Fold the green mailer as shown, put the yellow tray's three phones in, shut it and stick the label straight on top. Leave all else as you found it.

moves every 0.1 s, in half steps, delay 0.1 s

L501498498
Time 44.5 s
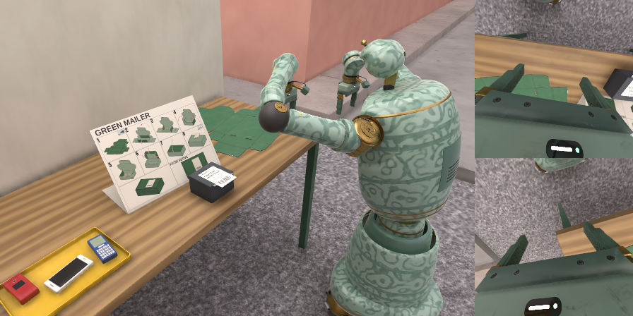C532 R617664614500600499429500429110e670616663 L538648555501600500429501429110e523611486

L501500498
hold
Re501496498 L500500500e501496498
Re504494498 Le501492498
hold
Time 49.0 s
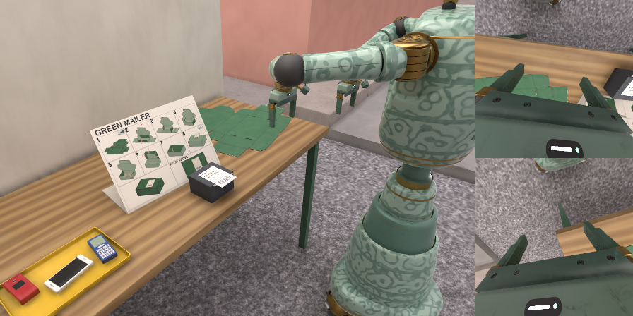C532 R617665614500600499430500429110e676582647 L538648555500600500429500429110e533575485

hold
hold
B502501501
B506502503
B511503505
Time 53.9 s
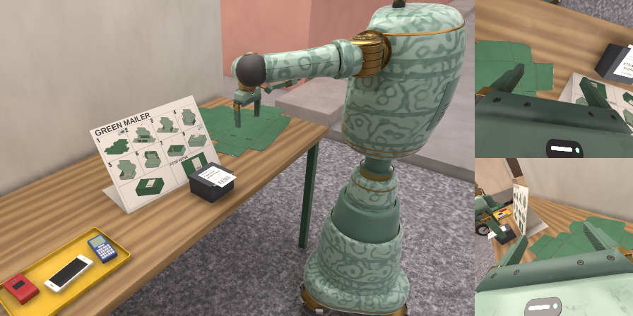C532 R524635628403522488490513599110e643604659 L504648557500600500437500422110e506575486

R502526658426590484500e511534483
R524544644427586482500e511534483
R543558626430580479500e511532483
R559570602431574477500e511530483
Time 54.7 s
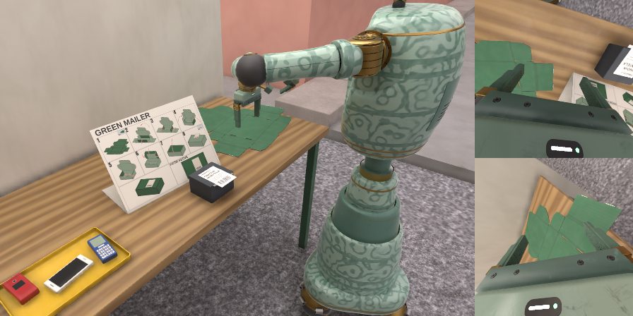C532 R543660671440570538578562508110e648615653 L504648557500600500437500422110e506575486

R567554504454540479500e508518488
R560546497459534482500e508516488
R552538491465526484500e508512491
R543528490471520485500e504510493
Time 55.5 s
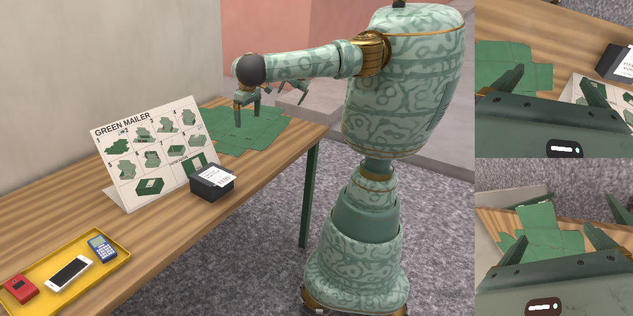C532 R561674669466592518582538457110e652620649 L504648557500600500437500422110e506575486

hold
hold
R500498500500500500500
R501500498500500500492
R491506489 L504518522501498503500
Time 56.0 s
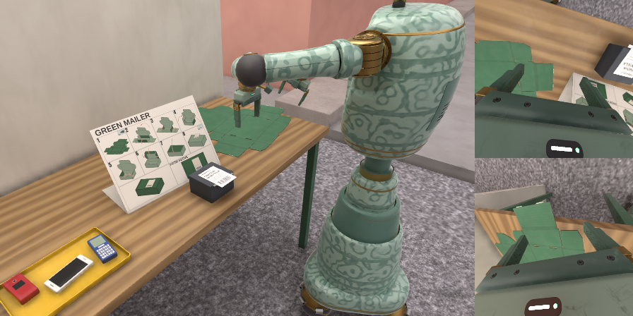C532 R561674669467593517582538457108e651620649 L504648557500600500437500422110e506575486

R474514475500500500492 L509542552504494505497
R464518468 L512558571504492508500
R460520466500500500492 L513562574506492509500
R463520465 L513560574506492509500
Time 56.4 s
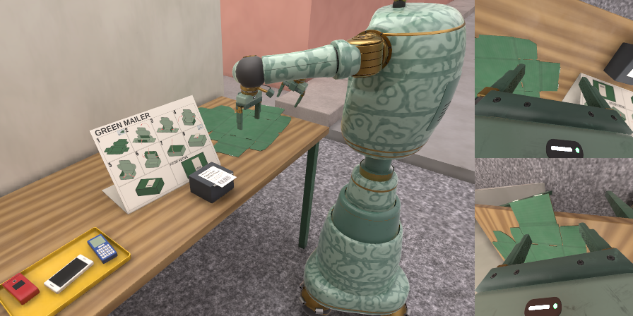C532 R555677663467593517582537457086e645622646 L506657568497600502440499420107e507582499

R461518464500500500492 L513560574506492509497
R461518464 L515560575506492509500
R462520467500500500492 L515562575507492507500
R463520465 L512562576506492509500
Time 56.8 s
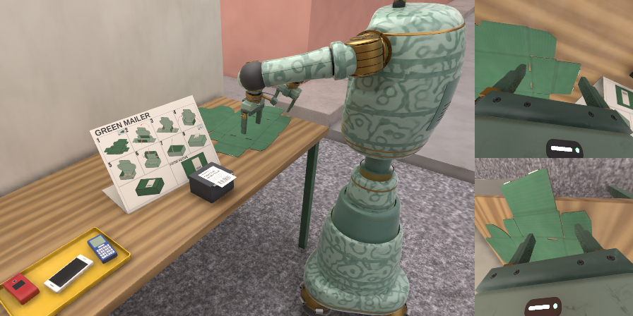C532 R547681656467593517582537457070e636624641 L509671584491599505445499416104e511591515

R463518465500500500492 L512560576508492510496
R463518465 L512560576508492510500
R463518465 L512560576506492509500
R470514473 L510546560506492506500
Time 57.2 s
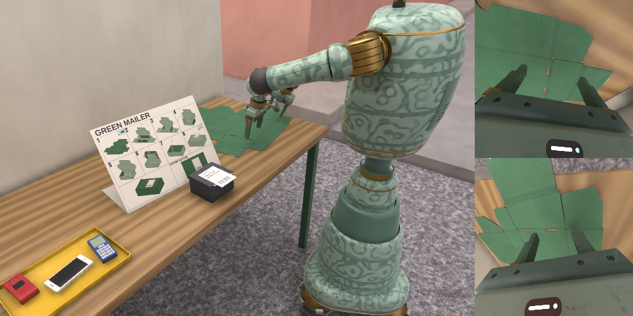C532 R539685649467593517582537457062e628625635 L512684600485599508451499413100e521601531

R481510482 L508530539506496506500
R492514490 L504524519
R498524496500500500497 L501528506
R500522500 L500522500
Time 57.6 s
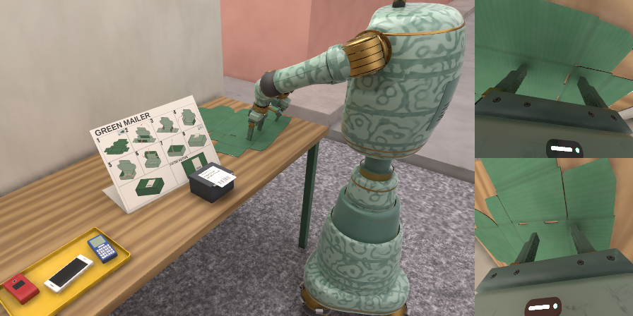C532 R535689645467593517582537457062e624625633 L514691607482598509453500412100e528605537

R500510500
hold
hold
hold
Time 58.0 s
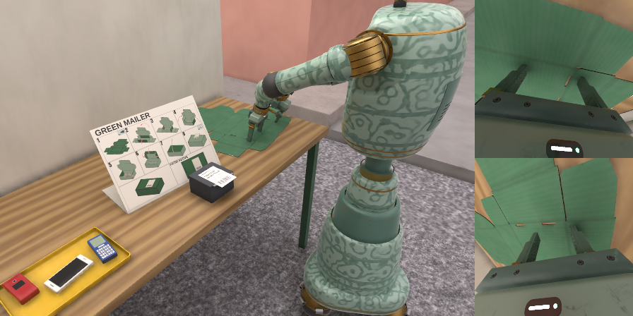C532 R535690645467593517582537457058e624625632 L514692607481598510453500412099e528605537

hold
R507510493 L504514493
R517510485 L514512486
R537512467500504500503 L532514471498502499500e484498477
R555512450500506500500 L546514456498506499500e478498468
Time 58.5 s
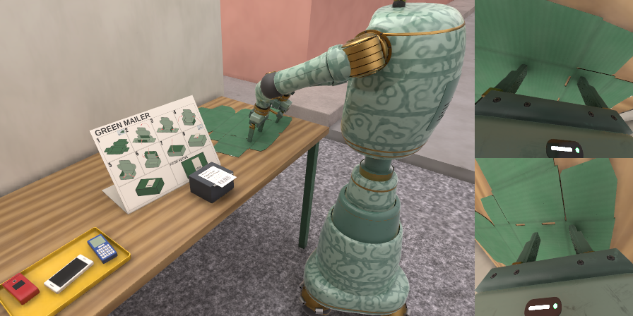C532 R538690643467593518582538456057e628627633 L516692605480597511453500412100e525604535

R565514443498508499500 L555514448498508496500e477500463
R564516444498508499500 L556514446498508496500
R564516444498508499500 L554514449498508496500
R565518443497508498500 L554516449498508496500
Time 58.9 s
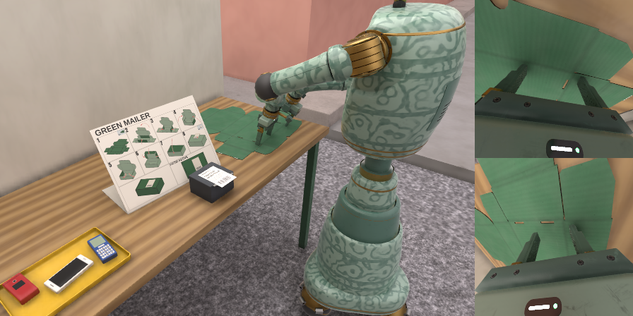C532 R550689632467592521579539452059e640633631 L526691596481597512447500415100e520603527

R566518441497508498500 L555516448498508496500
R566518441498508499500 L556514446497508498500
R565518443498508499500 L557514447497508498500
R565520443498508496500 L554514449498508496500
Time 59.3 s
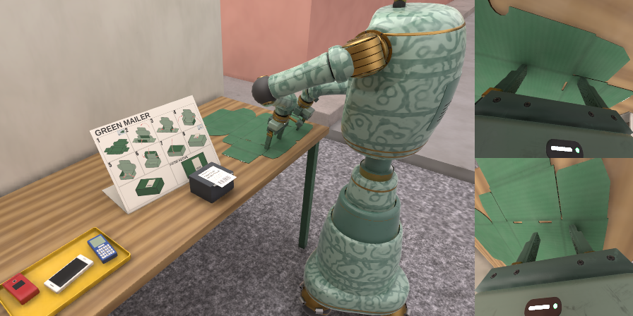C532 R563689621468592522576539447059e650638628 L536691587481597513442500418100e518604521

R565518443497508498500 L555514448497508498500e498508482
R562516448498508499500 L551514453497508498500
R548518460498508499500 L537514462
R532520474 L526516472495504497500
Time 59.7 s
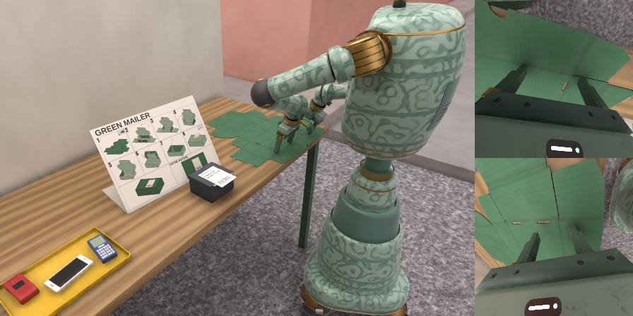C532 R574689612470592524572538443058e658641622 L545691578482597515438500422100e517605517

R520518482 L517514482
hold
L506514492497500498500
L504514493
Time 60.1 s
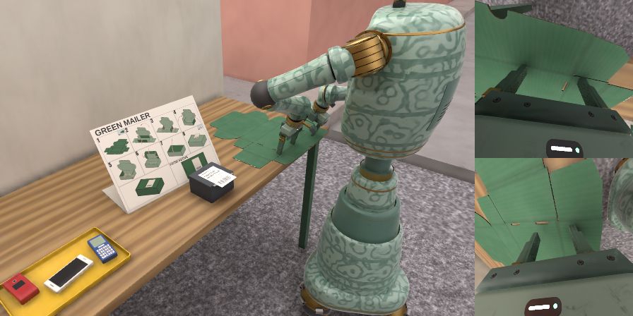C532 R575689610470593524572538442058e660641622 L546692577483597514437500422100e517605516

R509512494 L504512493
R509498494 L504496493
R509484490 L499482497497500498500
R517486468503500502500 L469482525494500494500
R526496443504500505500 L438494550491500489500
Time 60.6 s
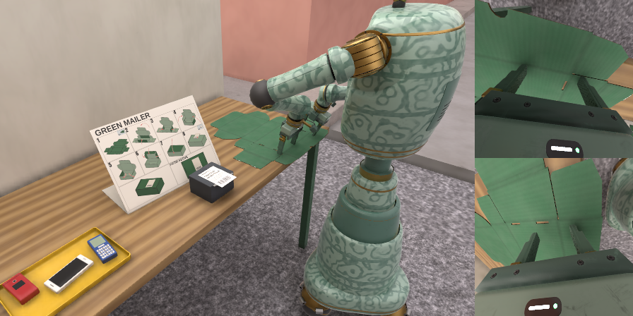C532 R576687609471593523573537442061e661642620 L546689577484598513437500422100e516603517

R534506429504500505500 L423502561487498487500
R531508432504500505500 L419502563488500485500
R520504456 L420502564488500485500
L425504558489500488500
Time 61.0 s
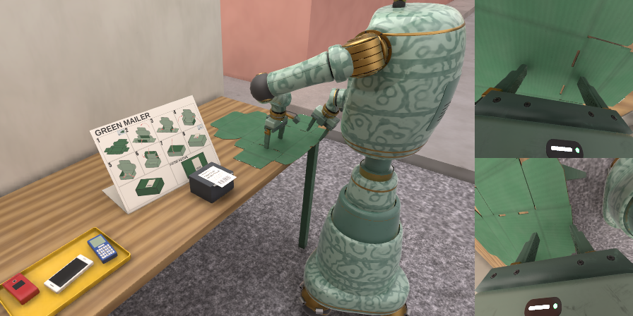C532 R583688595467591526571542443061e666645612 L529690590495600504437500422100e519601526

L454516536493500493500
L484528513
L498522499
hold
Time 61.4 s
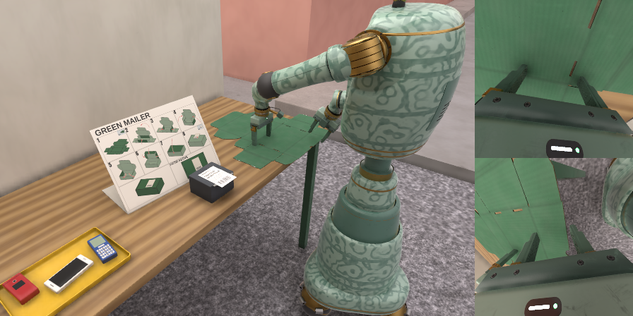C532 R583688594467591526571542443061e666645612 L522692597501600500437501422099e524604533

hold
hold
hold
R494522506502502501500 L499520494
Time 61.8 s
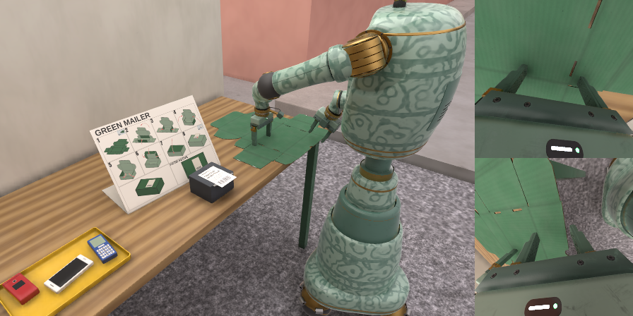C532 R583688594467591526571542443061e666645612 L522692597500600500437500422099e524604532

R489540509 L499524497
R485528512 L498526496
R484502513
R486482510
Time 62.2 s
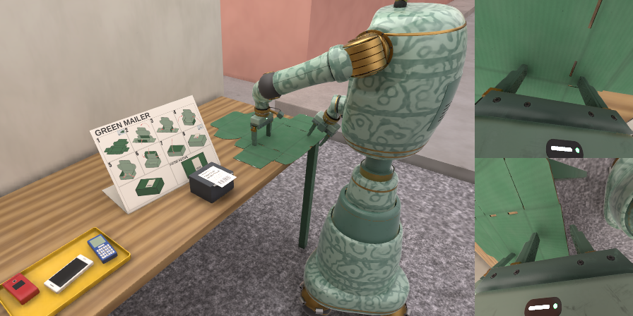C532 R581693595467590527570543443061e664644613 L522692597500600500437500422099e524604533

R491472506e495500504
R492466504502500504500
R487462508506500509500
R477460516
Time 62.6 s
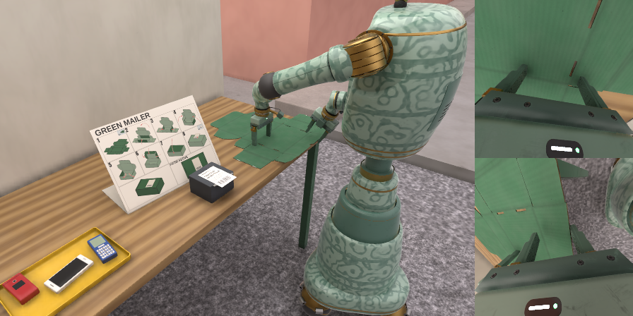C532 R580687597466590528570544444061e663644614 L522692597501600500438500422099e524604533

R466458525 L501526496
R449460536494500494500
R440468546487502484500
R439482548483502479500
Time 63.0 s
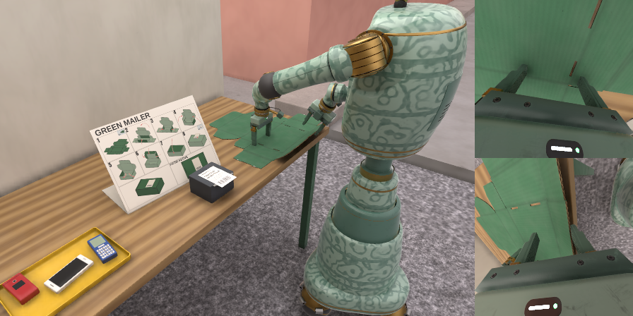C532 R573679602468591526571541443061e654644613 L521692597500600501439500421100e524604533

R444496544481500478500
R450508541483500482500
R454516539489502488500
R464522531494502491500
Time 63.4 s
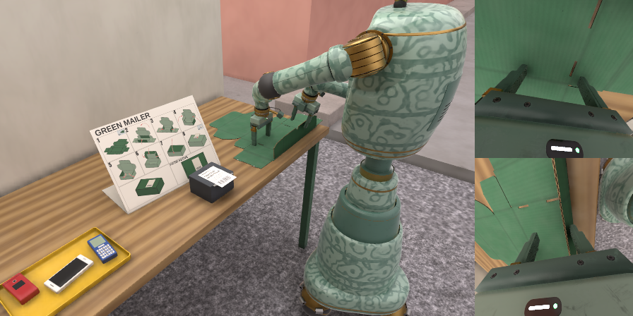C532 R563679610482597514576522439061e640642614 L521692597500600501439500421100e524604533

R474522524496500492500
R484514516
hold
hold
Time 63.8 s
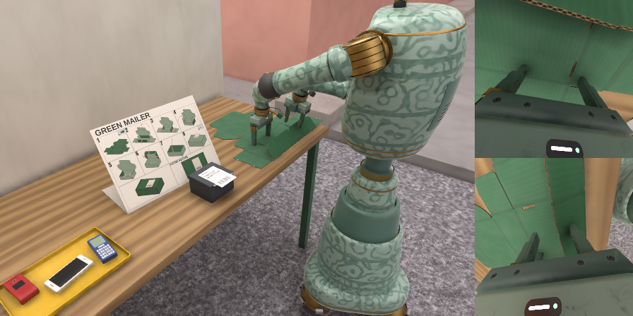C532 R558682613487599510577517438061e636640615 L521692597500600501439500421100e524604533

hold
R530490513499498497500 L502524494
R563482521496496495500
R592502528496498492500
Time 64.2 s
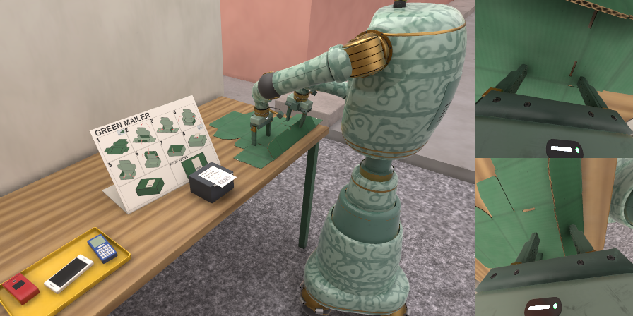C532 R565680615488599509578515439061e641641616 L521692597500600500439501421100e524604533

R602526535497500493500
R587532554502500501500
R555526569509498508505
R497518565509500508500
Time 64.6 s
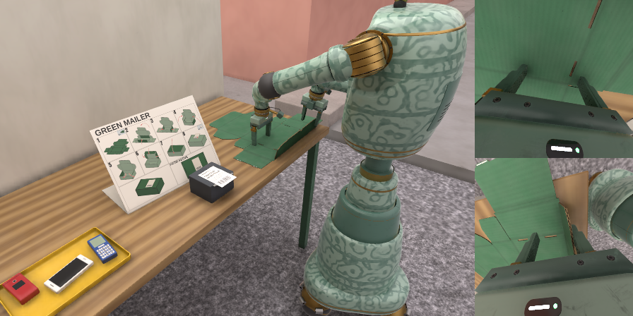C532 R582685626487599510578516439066e661641623 L521692597500600500439500421100e524604533

R443510549506502506506
R417508519498508499500
R419508491491518492508
R437506472486536486500
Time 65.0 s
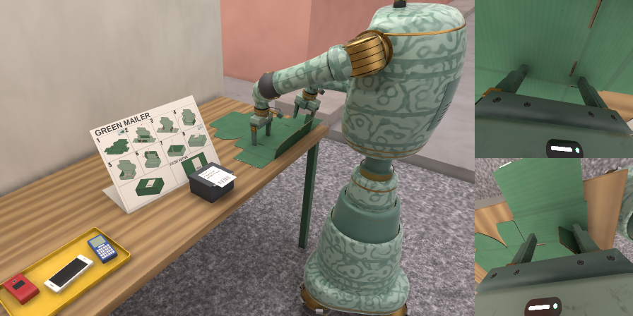C532 R569688630488599510574515434080e647640623 L521692597500600500439500421100e524604533

R457506464481554485508
R479506459483568489500
R499506458487576494508
R517502468494578498500
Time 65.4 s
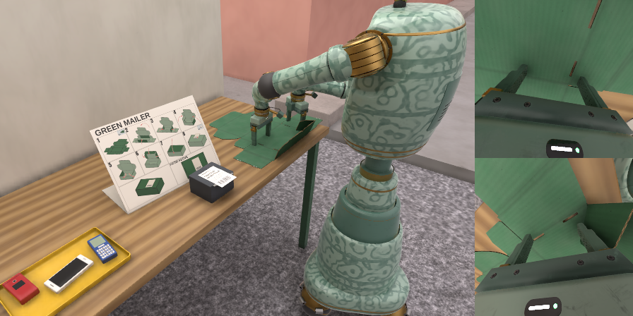C532 R564689622499600501537501407096e635641613 L521692597500600500439500421100e524604533

R528502483497580501508
R535502495497580501500
R534502504498580499506
R517500514500572500500
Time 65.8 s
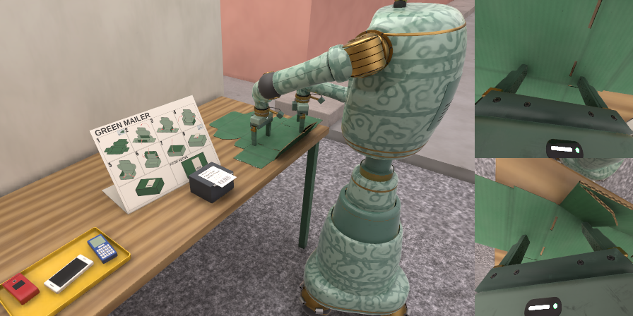C532 R571688620499600500479500402110e639644602 L521692597500600500439500421100e524604533

R494500520501564503500
R470498509507554514500
R457498495517542528500
R472498488528524538500
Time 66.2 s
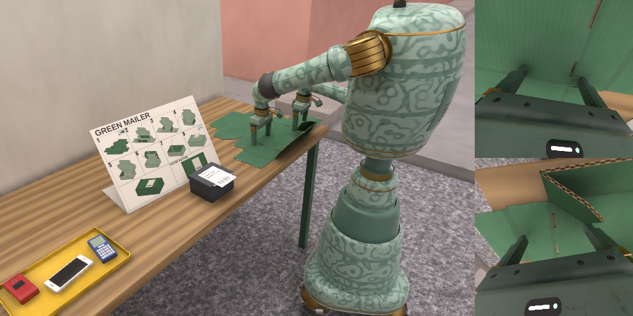C532 R565688621487599510439500420110e640645598 L521692597500600500439500421100e524604533

R492498487533508541500
R501500488529500539500
R497504493522496532500
R484508506512498518500e526498525
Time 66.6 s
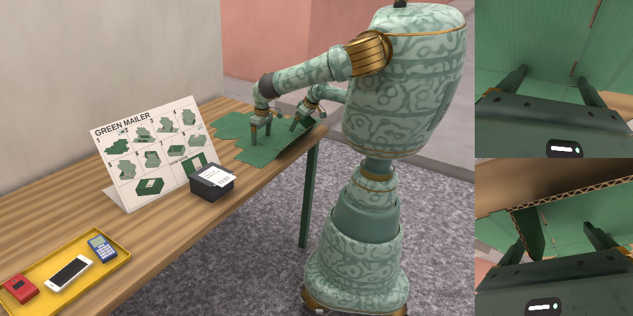C532 R565688619465589528438500421110e656647600 L521692597500600500439500421100e524604533

R473510518
R466512525
R465514527
R468516526
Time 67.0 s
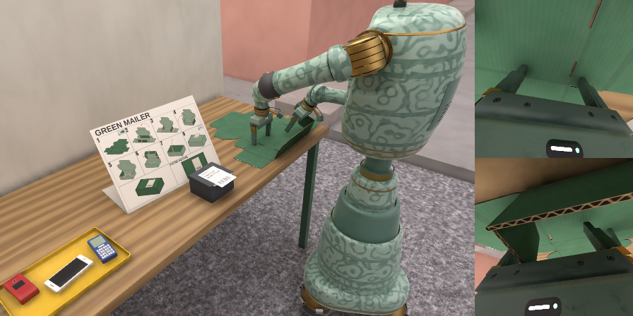C532 R559690624463588529438500421110e651646604 L521692597500600500439500421100e524604533

R473518523
R483518515
R494518506
R497518505502500501500
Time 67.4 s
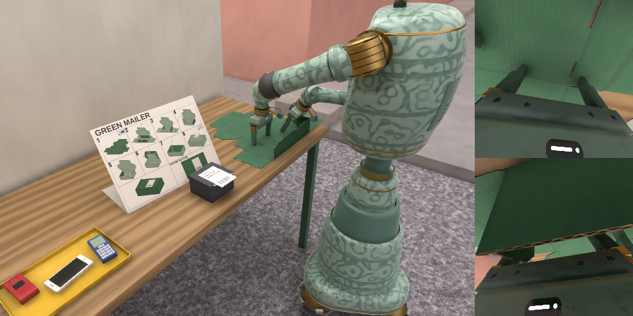C532 R556692626462588529439500421110e648645606 L521692597500600501439500421100e524604533

hold
R498518503
hold
L502518494
R498520503 L503494492
L505468486
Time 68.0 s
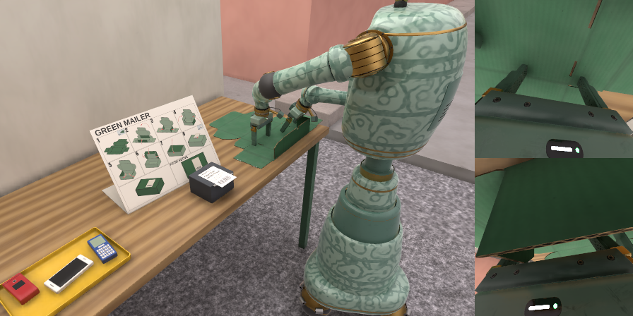C532 R556692626462588529439500421110e648646606 L521692597500600500439500421100e523603532

L506448456e454458450
L512450419e443452420
L515454399
L516456397499498497500
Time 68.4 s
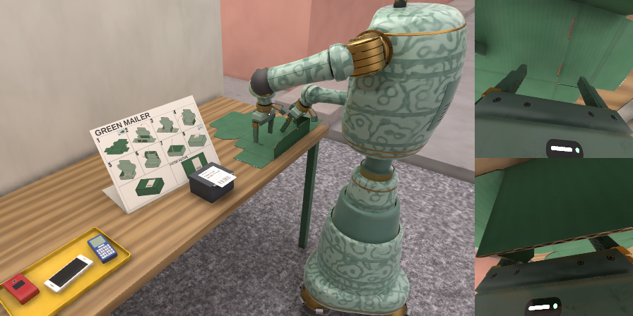C532 R556692626462588529439499421110e648646606 L523682585499600501437500422100e513595518

L516456397
L517456396
L523464398
L534476400
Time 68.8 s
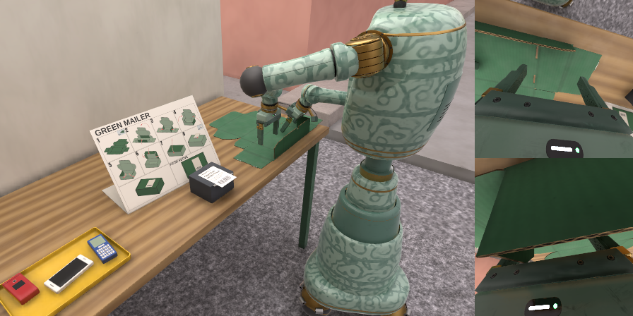C532 R556692626462588529439499421110e648646606 L528671561499600501438501422100e508587497

L544494402497498498500
L547516409
L530556441
L503584481
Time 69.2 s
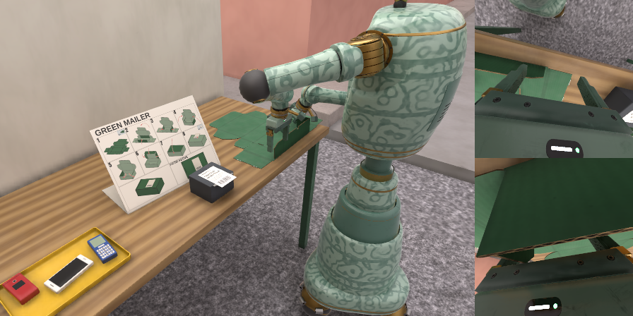C532 R556692626462588529439500421110e648646606 L536673543499600500439500421100e509589483

L460572516
L426540542
L426516571
L445504593e495502579
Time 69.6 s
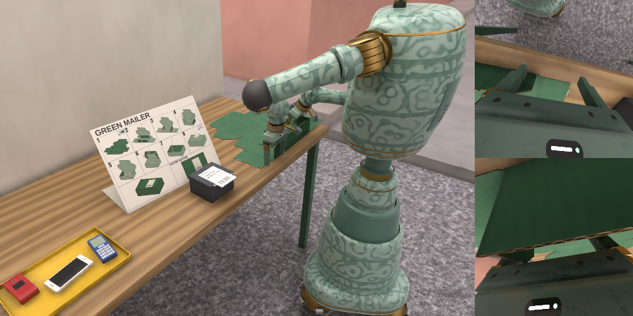C532 R556692626462588529439500421110e648646606 L526686548500600500439500421100e510594490

L484500603e501504592
L519500597
L546500575
L560500550
